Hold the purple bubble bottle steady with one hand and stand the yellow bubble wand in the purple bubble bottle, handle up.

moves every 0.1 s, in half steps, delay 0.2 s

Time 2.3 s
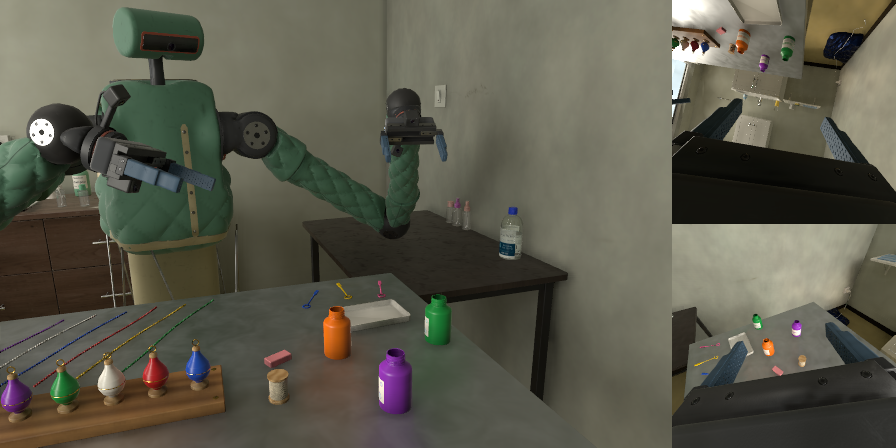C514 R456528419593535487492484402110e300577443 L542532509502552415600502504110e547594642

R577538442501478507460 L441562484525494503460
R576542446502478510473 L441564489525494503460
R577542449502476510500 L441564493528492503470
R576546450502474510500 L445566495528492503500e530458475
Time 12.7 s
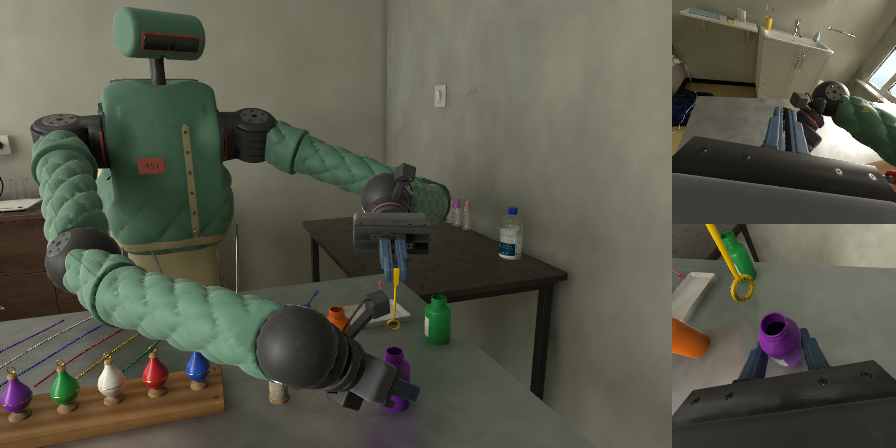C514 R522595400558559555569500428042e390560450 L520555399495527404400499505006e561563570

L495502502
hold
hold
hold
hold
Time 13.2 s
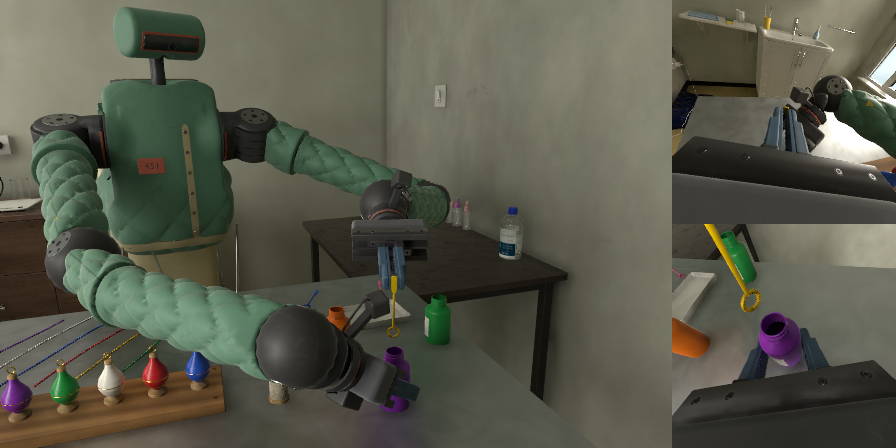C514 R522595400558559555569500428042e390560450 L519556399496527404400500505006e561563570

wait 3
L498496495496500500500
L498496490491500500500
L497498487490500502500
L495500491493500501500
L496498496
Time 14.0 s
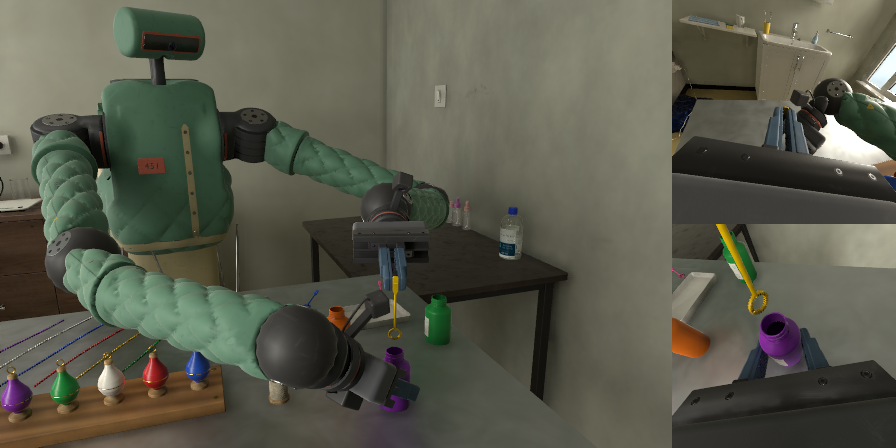C514 R522595400558559555569500428042e390560450 L520556398496524403400500505006e560565570

hold
R494494504
hold
L497498501
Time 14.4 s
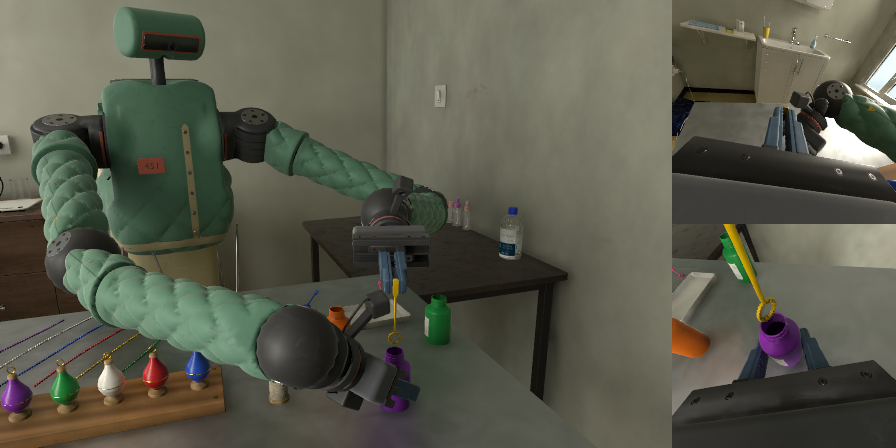C514 R522595400558559555569500428042e390561450 L520556397495522402400500505006e559567569

R496496503
hold
L497498501
L495504502
L495510502
L496514503
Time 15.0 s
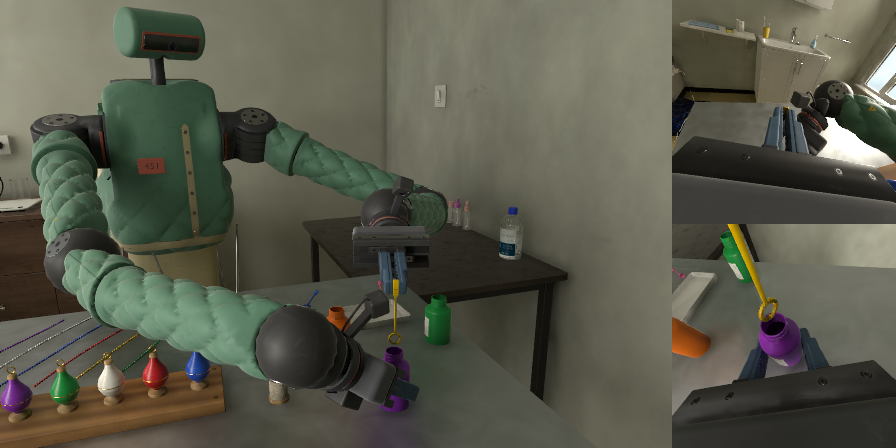C514 R522595400558559555569500428042e390561450 L520557397495522402400500505006e559568569

L498518504
L498524504
L496534503
L496542504501500498500
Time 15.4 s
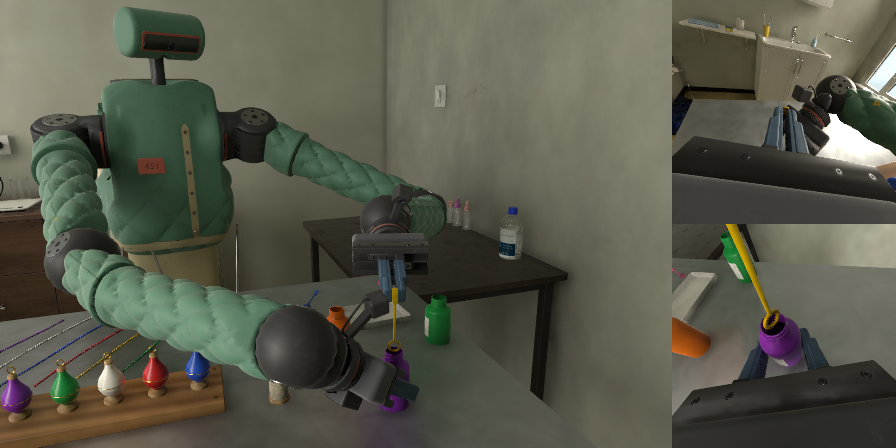C514 R522595400558559555569500428042e390561450 L519561397495522402400500505006e558570570

L496546507
L498540508
L497534505
L496530504
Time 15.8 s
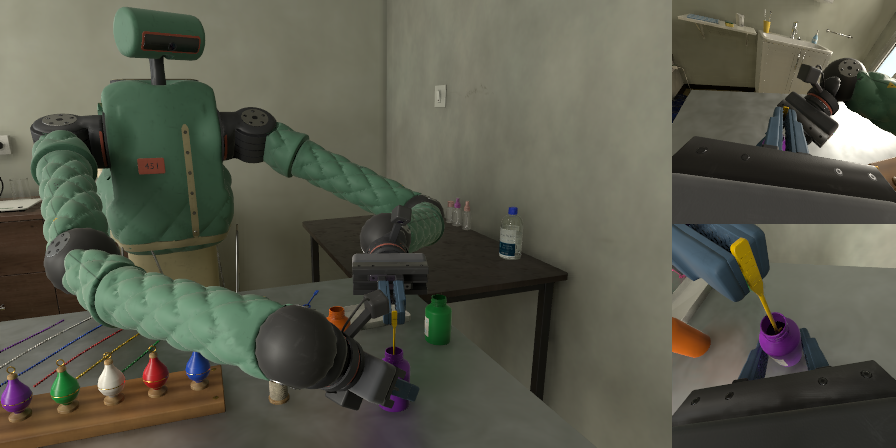C514 R522595400558559555569500428042e390561450 L519570398496522403400500505006e557575572

L496522503
L498516504
L497506501
L497500501
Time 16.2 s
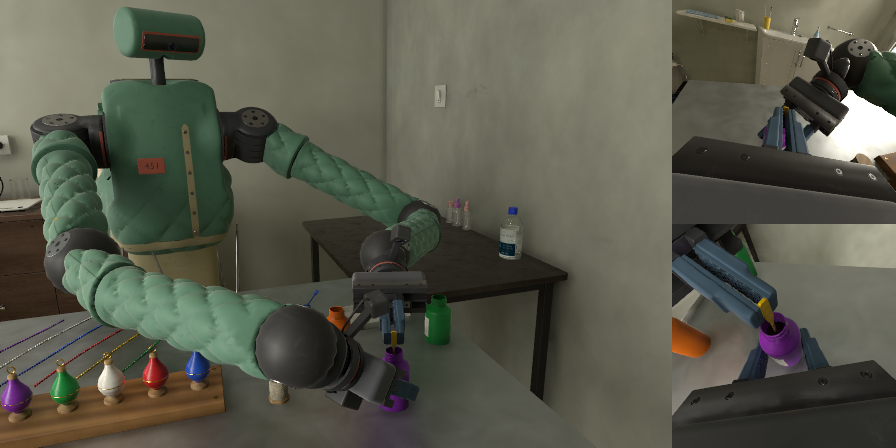C514 R522595400558559555569500428042e390561450 L519577398496522403400500505006e556578573

hold
hold
L496496503500500500516
hold
hold
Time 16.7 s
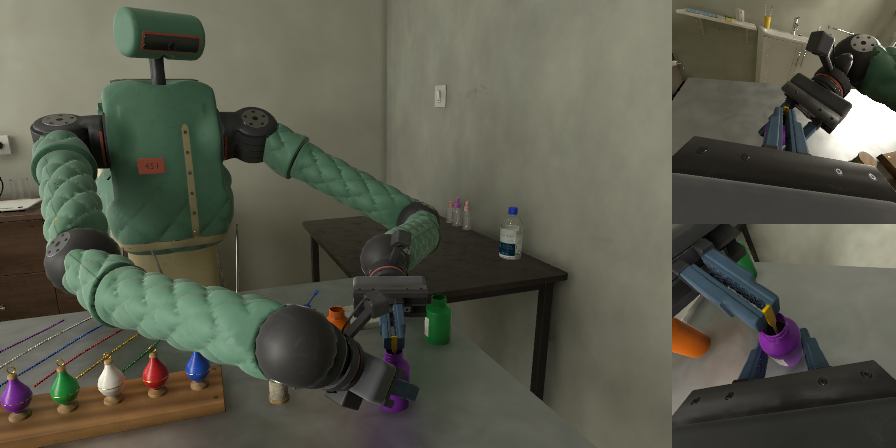C514 R522595400558559555569500428042e390561450 L519577398496522403400500505006e555578573

hold
R496496503500500500526 L496494507
L497490519
L500480531
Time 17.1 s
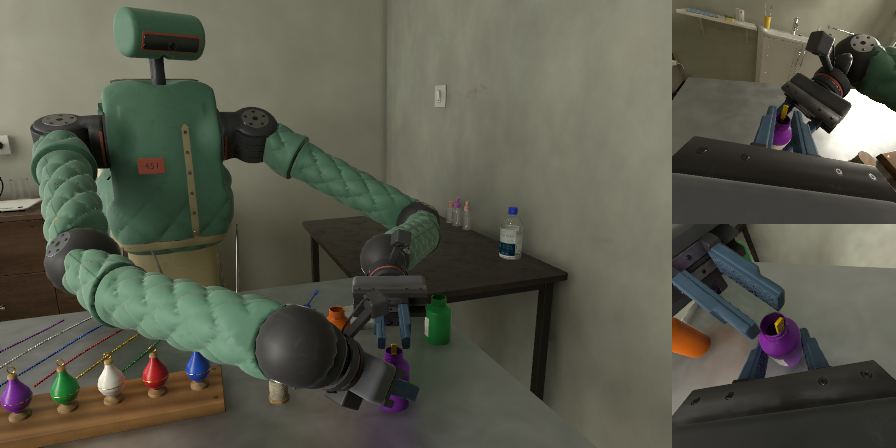C514 R522595400558559555569500428042e390561450 L519577399495522403400500505022e556578574

L501470543
R495494502 L498456548
R493492501 L498446548
R488486496 L498436541
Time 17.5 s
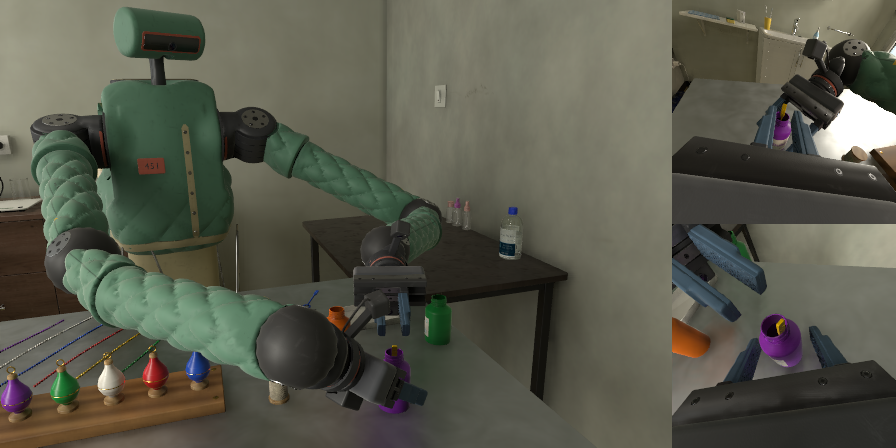C514 R522595400558559555569500428068e390560450 L520573405496522403400500505022e559575580

R479478488 L499432538
R471466477 L498434530
R462452468 L499442524
R459440466 L497456516
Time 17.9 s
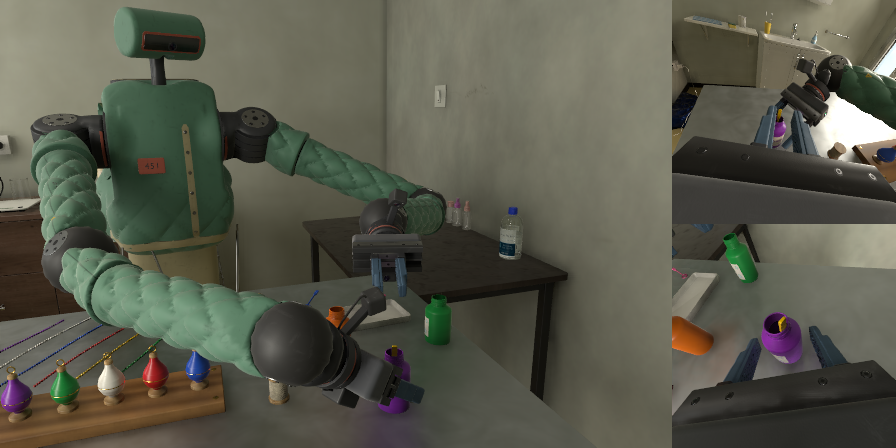C514 R520593399558559555569500428068e389560449 L520563413496522403400500505022e562570585

R459430466 L498466513
R463428471 L496480507
R468428475
R475436483 L497496501
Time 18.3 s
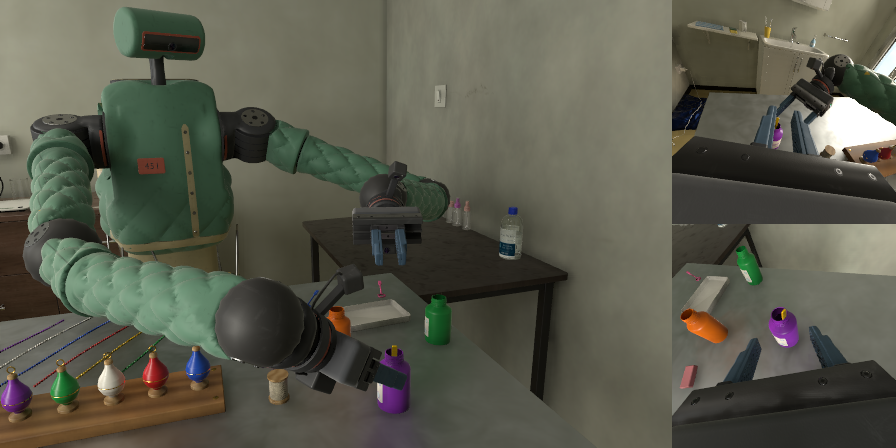C514 R512580391558559555569500428068e383553444 L520553417496522403400500505022e565564587

R479444488
R486462493
R492478498
hold
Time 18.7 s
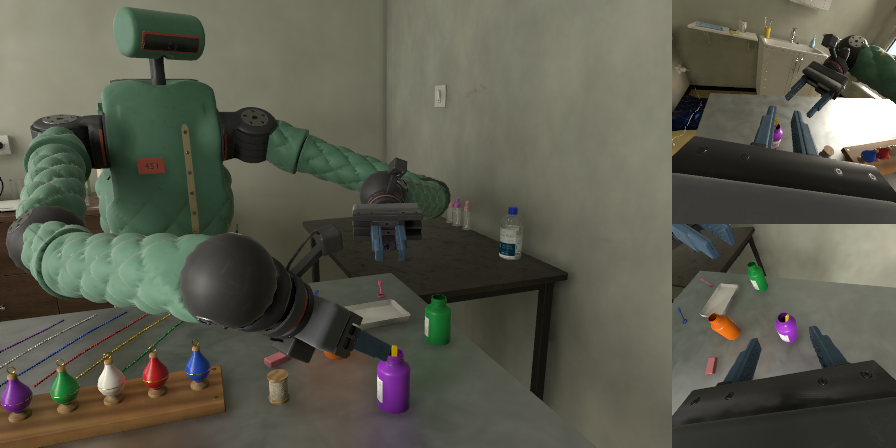C514 R507569387558559555569500428068e381547442 L520552417495522403400500505022e565564587

hold
hold
hold
hold
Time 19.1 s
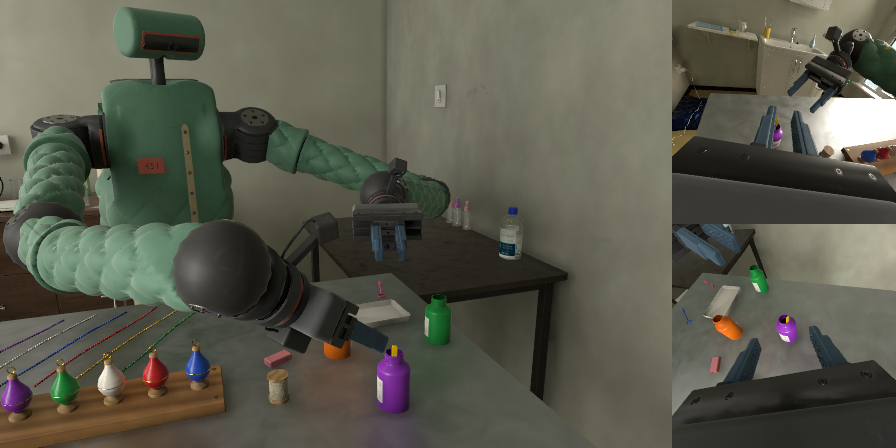C514 R507568386558559555569500428068e381547442 L520552417495522403400500505022e565564587

hold
R496496503
hold
hold
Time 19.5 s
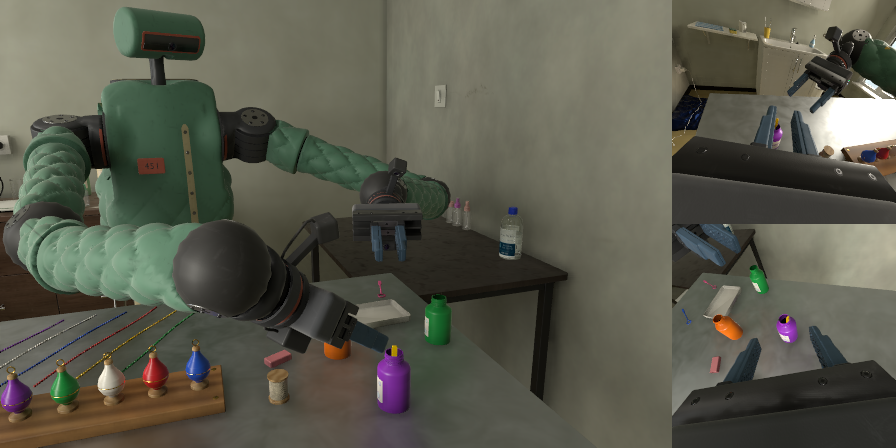C514 R507568386558559555569500428068e381547442 L520552417495522403400500505022e565564587

hold
hold
hold
hold
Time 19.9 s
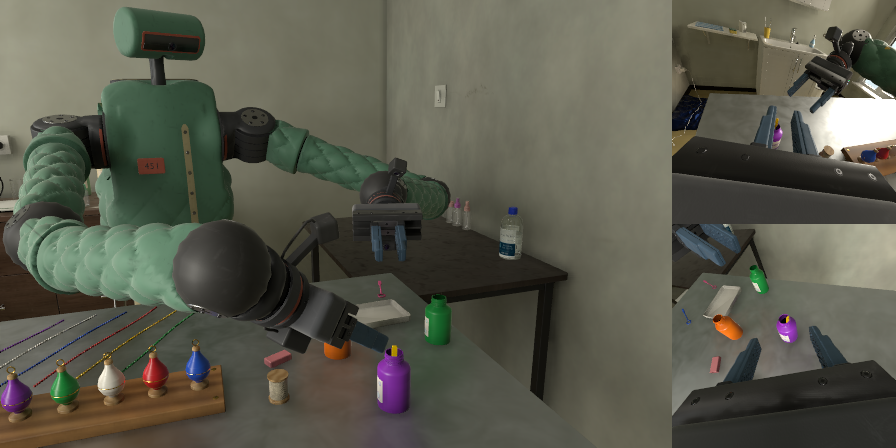C514 R507568386558559555569500428068e381547442 L520552417495522403400500505022e565564587

done
